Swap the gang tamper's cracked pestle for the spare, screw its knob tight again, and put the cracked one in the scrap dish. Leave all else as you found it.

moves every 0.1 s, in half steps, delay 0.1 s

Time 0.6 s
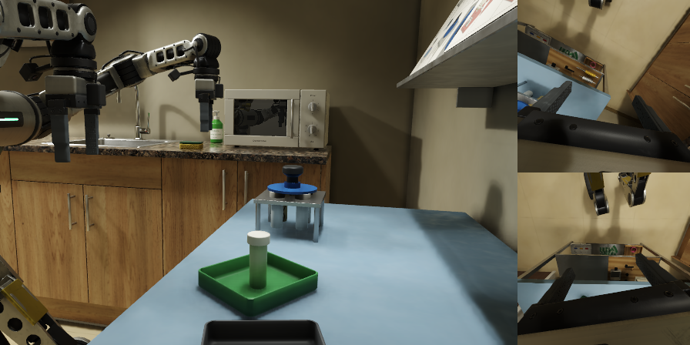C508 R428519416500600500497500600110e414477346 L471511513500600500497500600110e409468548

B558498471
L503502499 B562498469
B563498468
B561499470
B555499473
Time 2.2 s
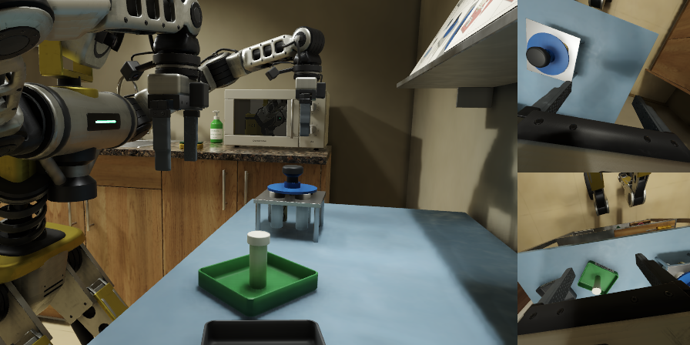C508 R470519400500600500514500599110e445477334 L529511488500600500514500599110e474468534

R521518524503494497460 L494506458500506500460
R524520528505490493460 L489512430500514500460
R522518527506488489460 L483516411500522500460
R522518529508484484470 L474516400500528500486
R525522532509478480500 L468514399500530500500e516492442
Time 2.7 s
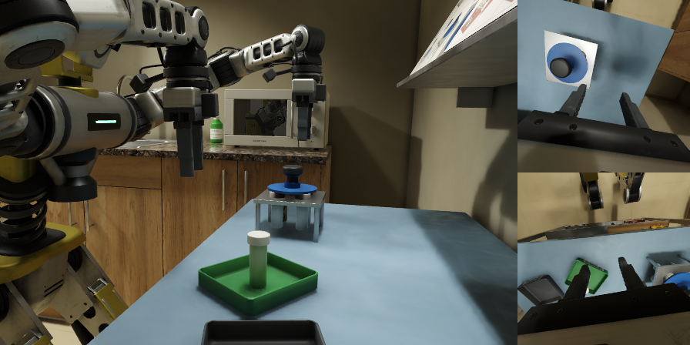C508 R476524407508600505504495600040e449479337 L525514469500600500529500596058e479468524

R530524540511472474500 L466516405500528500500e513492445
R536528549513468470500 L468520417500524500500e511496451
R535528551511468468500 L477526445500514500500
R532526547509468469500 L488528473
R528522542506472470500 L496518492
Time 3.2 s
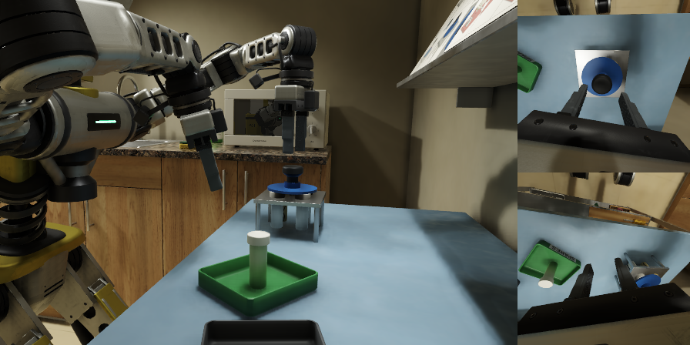C508 R484531419530593520474488596040e453485338 L519520451500600501544499590058e482468513

R525522538506476472500
R520520534505480474500e511510510
R518518532502482477500
R517516529502482477500 L500500500
R517518529501484479500
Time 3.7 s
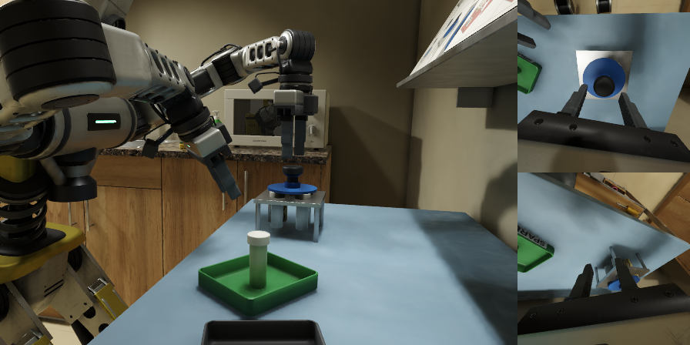C508 R490536429545584530454493588040e457488341 L519521451500600500544500590058e482468513

R523524531501484479500
R525532536501486479500
R524532530501490485500
R519526519
R512514508
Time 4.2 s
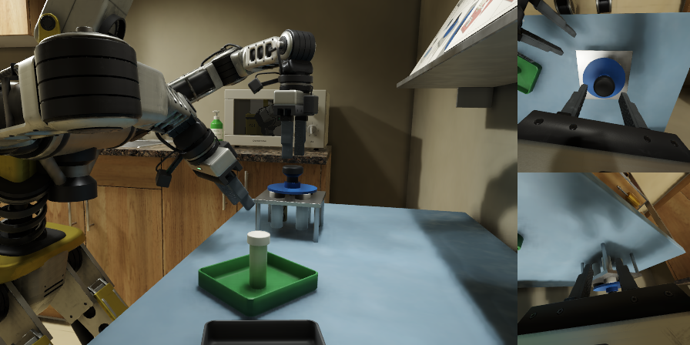C508 R495544437553577536444500583040e462494345 L519521451500600500544500590058e482468513

hold
hold
hold
hold
R510512508 L499516502
R522526516 L501532503
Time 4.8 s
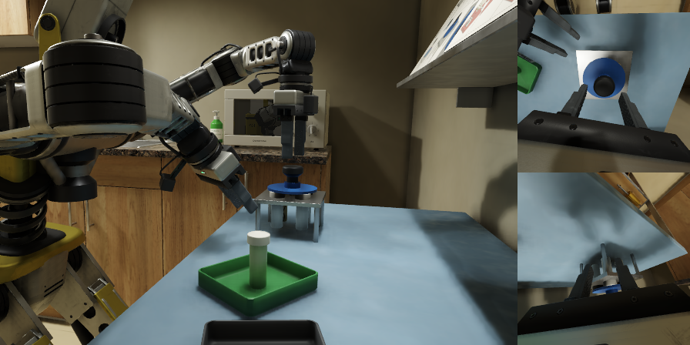C508 R496545437553577536445500583040e463495346 L518522451500600500544499590058e482469513

R529538521 L501542503
R528538518 L500542500
R521530514 L500534500
R514520509 L500524500
R507510505
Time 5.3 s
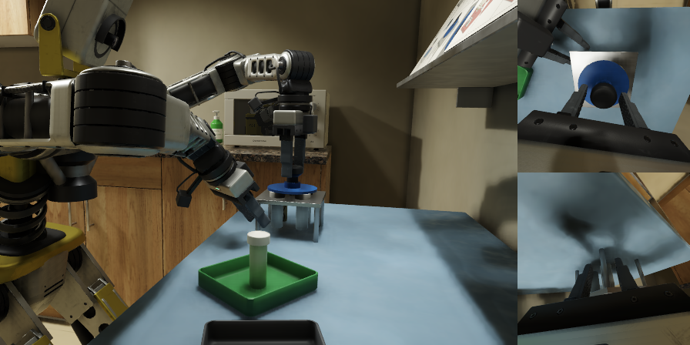C508 R502553442553577536445500583040e466501351 L519531452500600500544500590058e484472514

L500502500
R500500500
R500500500500500500478 L500500500498500499494
hold
hold
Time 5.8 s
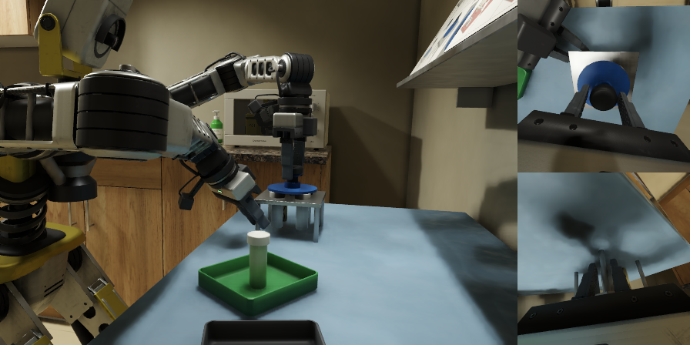C508 R503554442553577536445500583018e467501351 L519532452501600500544500590052e484473515

hold
R500500500501500498482 L500500500502500501478
hold
hold
R500500500500500500500 L500500500500500500500
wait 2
L500500500500456500500
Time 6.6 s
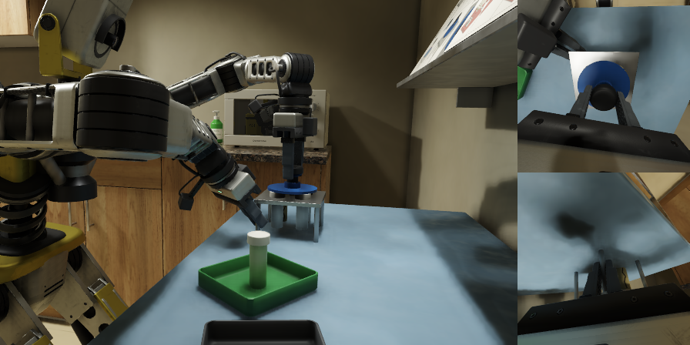C508 R503554442554576536445500583010e467501351 L519532451500600500544500590042e484473515

L500500500500410500500e492480493
L500500500500390500500
L500500500500388500500
L500500500500388500500e489478490
L500500500500388500500
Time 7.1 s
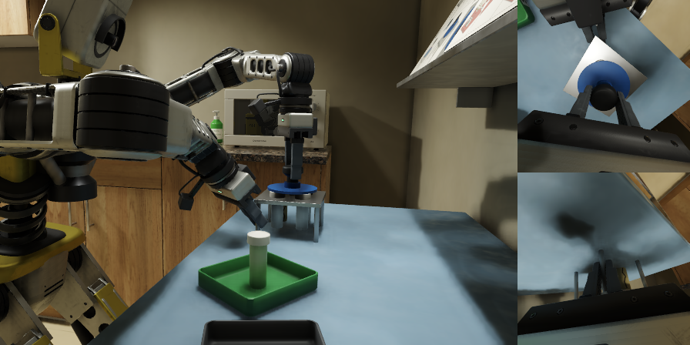C508 R503554442554576536445500583010e467501351 L519532451500600500464500593042e482468513

L500500500500388500500
L500500500500388500500e488474487
L500500500500388500500
L500500500500388500500
L500500500500388500500e492490493
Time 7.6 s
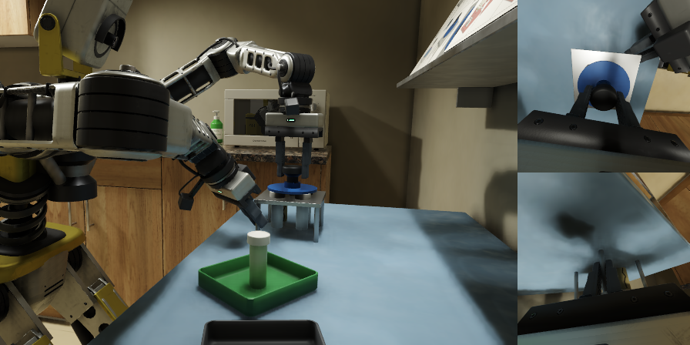C508 R503554442554576536445500583010e467501351 L519532451500600500402500518042e478462510

L500500500500388500500
L500500500500388500500e498498499
L500500500500388500500e505504504
L500500500500388500500
L500500500500388500500e502502501
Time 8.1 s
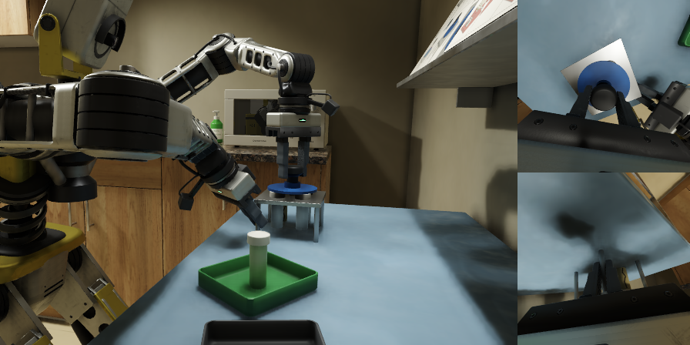C508 R503554442554576536445500583010e467501351 L519531451500600500434500425042e478460509

L500500500500388500500
L500500500500388500500e500502500
L500500500500388500500e500500500
L502500501500388500500e500502500
L502500501500388500500e502502501
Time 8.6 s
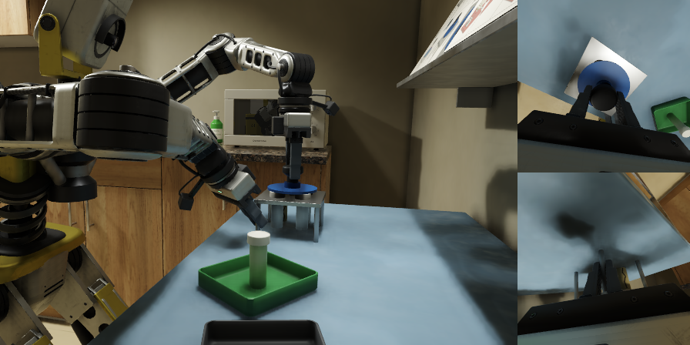C508 R503554442554576536445500583010e467501351 L519531451500600500529500404042e478461509

L502500501500388500500e500500500
L500500500500388500500e501500503
L500500500500388500500
L500500500500388500500
L500498500500394500500
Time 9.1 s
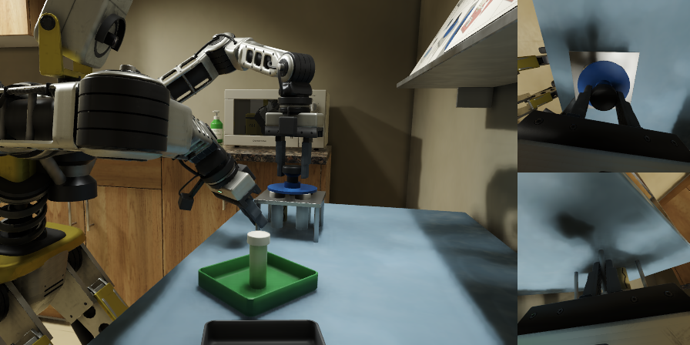C508 R503554442554576536445500583010e467501351 L519531451500600500597500475042e477459508

L500500500500432500500
hold
hold
L500500500500500500500
hold
L500500500500508500512
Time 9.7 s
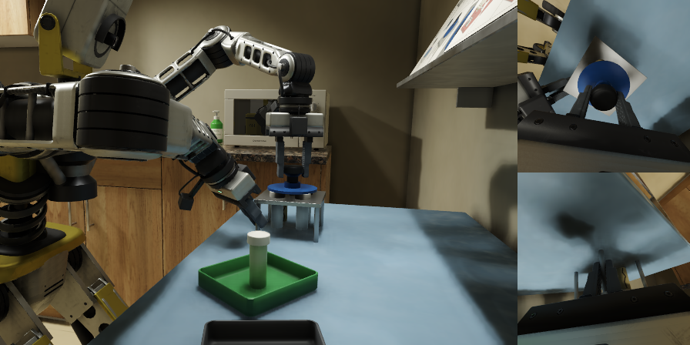C508 R503554442554576536445500583010e467501351 L519531451500600500599500516042e476457506

L500500500500546500500
L500500500500586500500
L502500501500606500500
L502500501500610500500
L500500500500610500500
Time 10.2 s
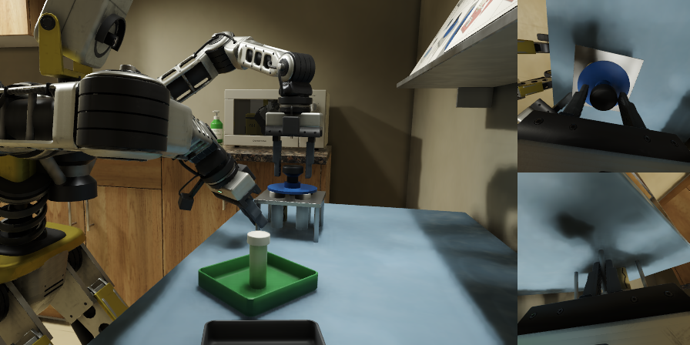C508 R503554442554576536445500583010e467501351 L519531451500600500589500455054e479462510

L500500500500610500500
L500500500500610500500
L500500500500610500500
L500500500500610500500e507518509
L500500500500612500500
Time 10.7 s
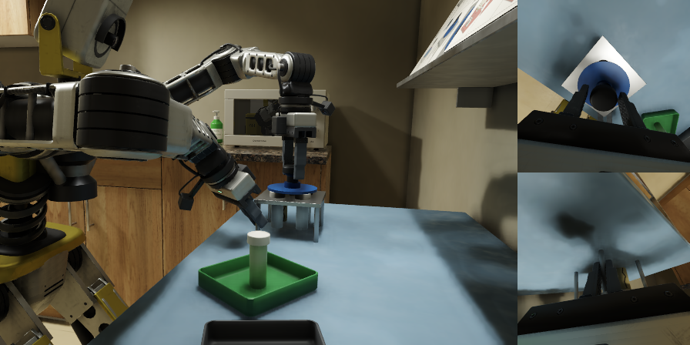C508 R503554442554576536445500583010e467501351 L519531451500600500509500400054e482469513

L500500500500612500500
L500500500500610500500
L500500500498610499500
L500500500500610500500e504514506
L500500500500610500500
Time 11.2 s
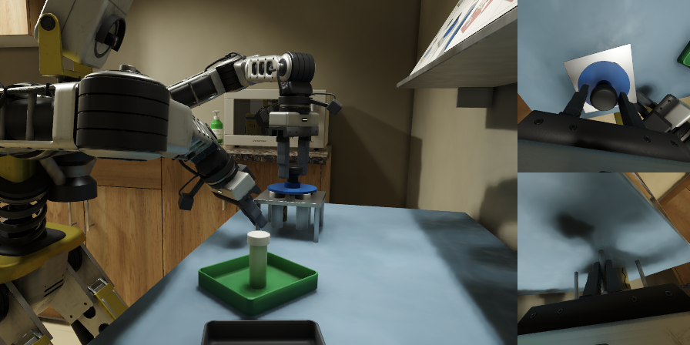C508 R503554442554576536445500583010e467501351 L519531452500600500420500440054e484474515

L499500497500610500500
L500500500500610500500
L500500500500612500500e506512502
L500500500500612500500
L500500500500610500500
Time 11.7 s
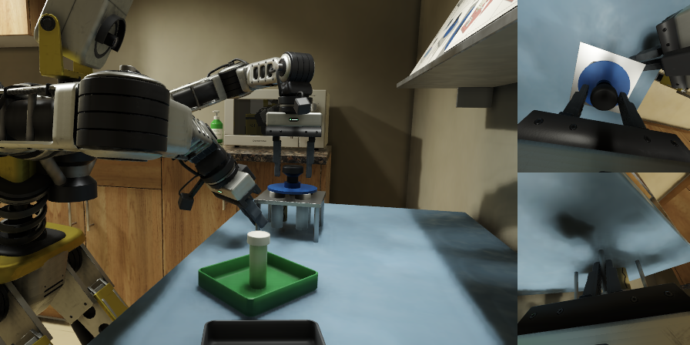C508 R503554442554576536445500583010e467501351 L519531451500600500407500536054e486478516

L500502500500610500500
L500502500500610500500
L500500500500612500500e501508503
L500500500500612500500
L500498500500610500500
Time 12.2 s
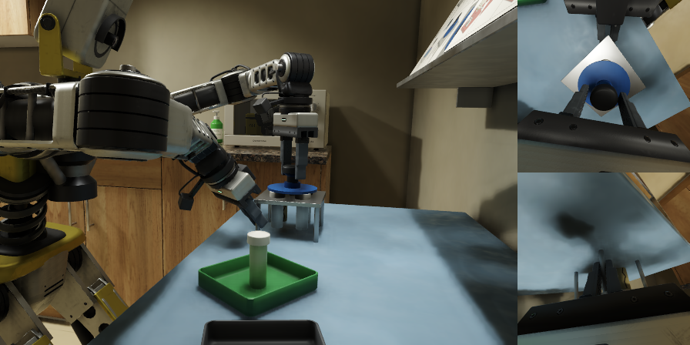C508 R503554442554576536445500583010e467501351 L519531451500600500481500598054e487481516

L500500500500602500500
L500500500500566500500
L500500500500518500476
L500500500500458500500
L500500500500414500500
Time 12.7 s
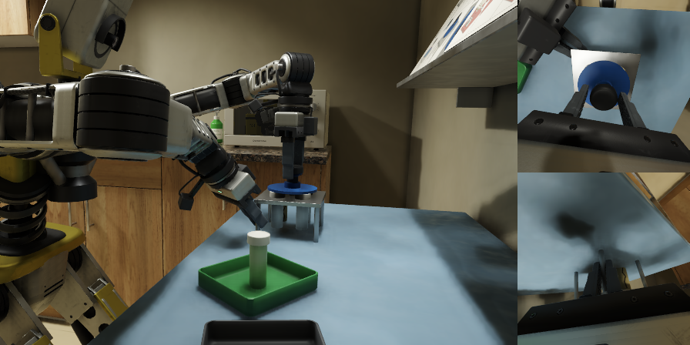C508 R503554442554576536445500583010e467501351 L519531451500600499535501594042e488483516

L500500500500394500500e494480498
L500500500500390500500
L500500500500388500500
L500500500500388500500
L500500500500390500500
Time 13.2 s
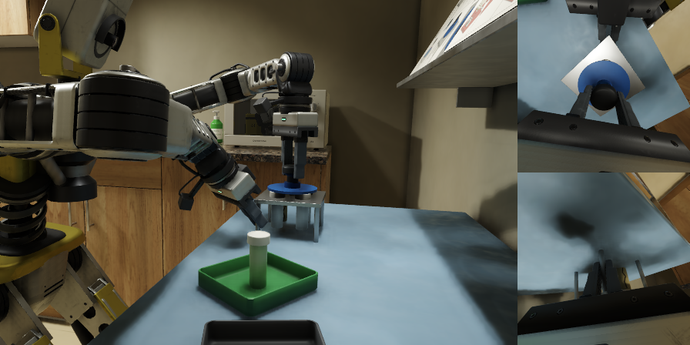C508 R503554442554576536445500583010e467501351 L519531451500600500442501581042e486479516

L500500500500390500500
L500500500500388500500e493480495
L500500500500388500500
L500500500500390500500
L500500500500390500500
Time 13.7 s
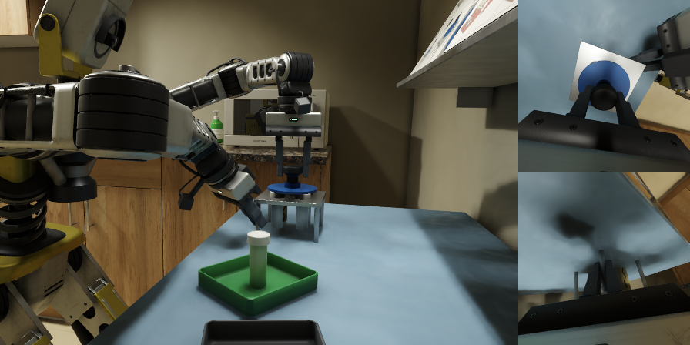C508 R503554442554576536445500583010e467501351 L519531452500600500400500494042e485475515

L501500498500388500500
L501500498500388500500e492478493
L501500498500390500500
L502500501498390499500
L502500501498388499500
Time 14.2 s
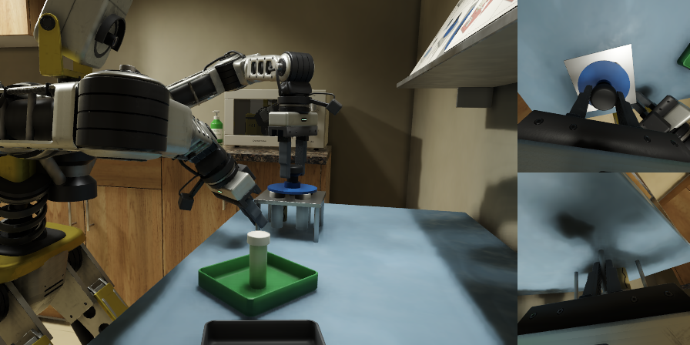C508 R503554442554576536445500583010e467501351 L519531452500600500452500412042e483471514

L502500501498388499500e490478492
L503500499498390499500
L502500501498390499500
L502500501498388499500
L502500501498388499500e485474488
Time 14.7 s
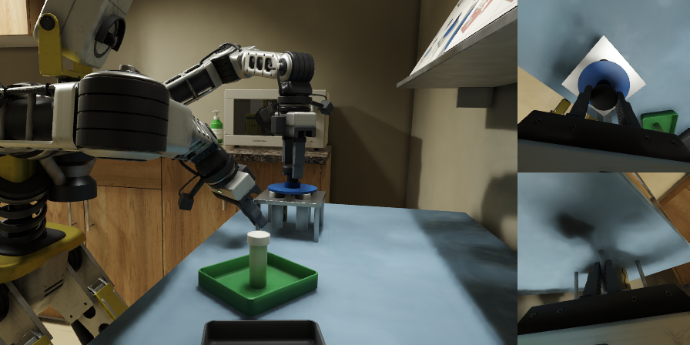C508 R503554442554576536445500583010e467501351 L519531451500600500549500413042e480465512

L502500501498390499500
L502500501500390500500
L502500501501390498500
L502500501501396498500
L502500501501434498500
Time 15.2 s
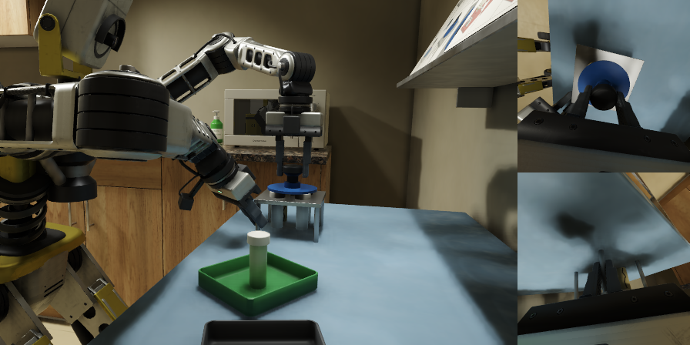C508 R503554442554576536445500583010e467501351 L519531451500600500600500495042e477459508

L502500501501474498500
hold
hold
L500500500501546498512
L500500500501592498500
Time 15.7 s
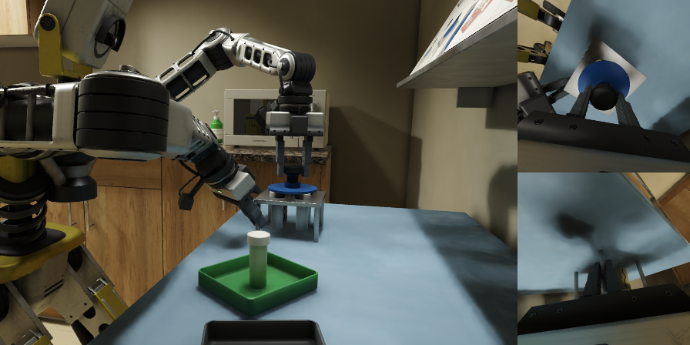C508 R503554442554576536445500583010e467501351 L519531451500600500599500513042e477459508

L499500502500610500500
L500500500500610500500
L500500500500610500500
L500500500501610498500e509516510
L500500500500610500500
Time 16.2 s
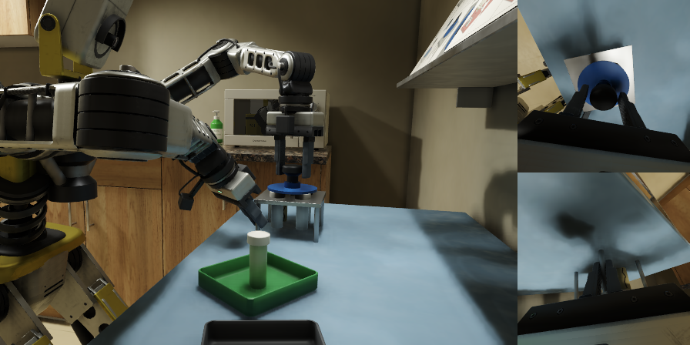C508 R503554442554576536445500583010e467501351 L519531451500600500565500424054e480465512

L498500499500612500500
L500502500500612500500
L500500500500610500500
L500500500500610500500
L500500500500610500500e507514505
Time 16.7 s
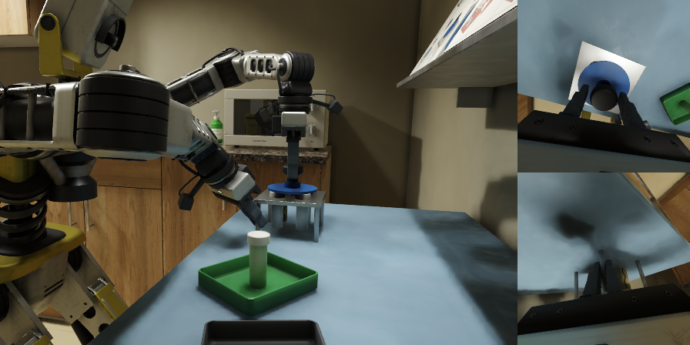C508 R503554442554576536445500583010e467501351 L519531451500600500469500405054e483471514

L500500500500610500500
L500500500500610500500
L500500500500610500500
L500500500500612500500
L500500500500612500500e506516502
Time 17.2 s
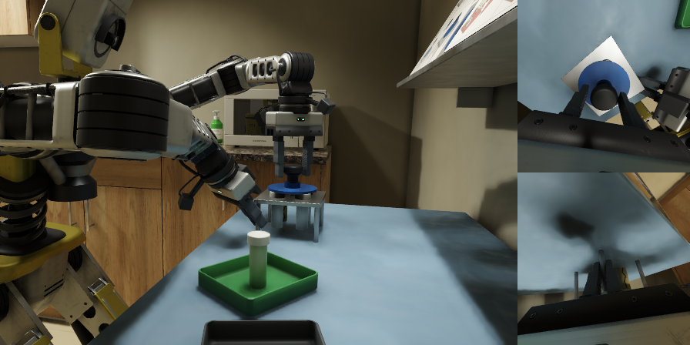C508 R503554442554576536445500583010e467501351 L519531451500600500403500476054e485476516

L500500500500610500500
L500500500500610500500
L500500500500610500500e504512501
L500500500500610500500
L500500500500610500500
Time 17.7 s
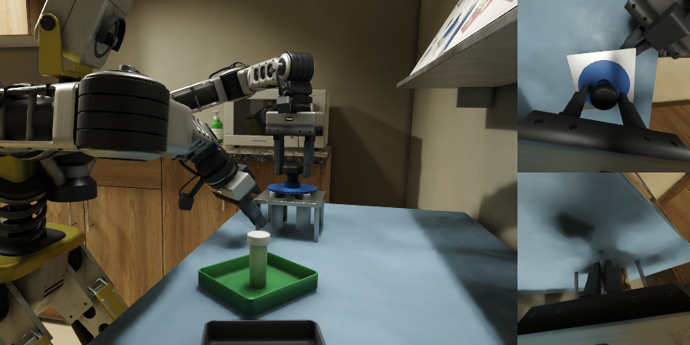C508 R503554442554576536445500583010e467501351 L519531452500600500428500570054e486480516

L500502500500612500500
L500500500500612500500e504510499
L500500500500610500500
L500500500500602500500
L500502500500566500500
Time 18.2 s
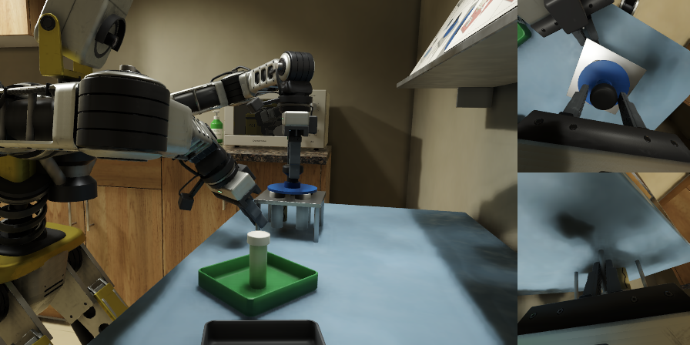C508 R503554442554576536445500583010e467501351 L519531452500600500521500598054e488483516

L500500500500518500476
L500500500500460500500
L500500500500414500500e496484499
L500498500500392500500
L498498499500390500500
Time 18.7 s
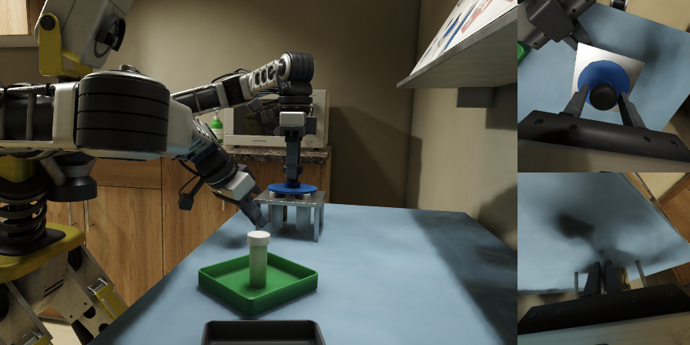C508 R503554442554576536445500583010e467501351 L519531452500600500499500600054e487482516

L500500500500390500500
L500500500500390500500
L500500500500388500500e492480497
L500500500500388500500
L500500500500390500500
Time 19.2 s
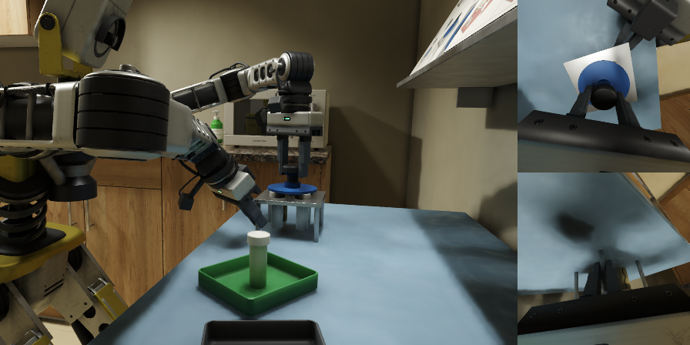C508 R503554442554576536445500583010e467501351 L519531452500600500415500552042e486478516

L501500498500390500500
L501500498500388500500
L501500498500388500500
L501500498500390500500e491478495
L501500498500390500500
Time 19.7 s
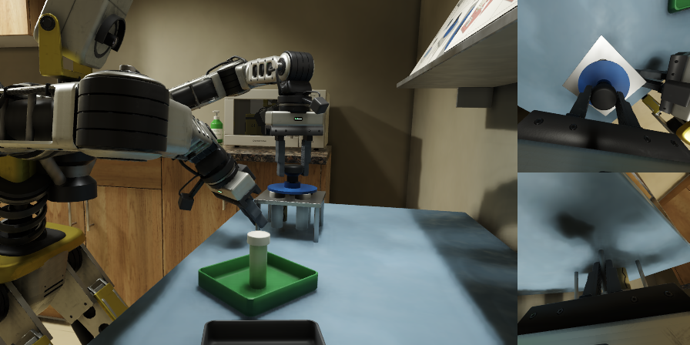C508 R503554442554576536445500583010e467501351 L519531452500600500411500455042e484474515

L501500498500390500500
L503500499498388499500
L503500499498388499500
L503500499498390499500e488476492
L503500499498390499500
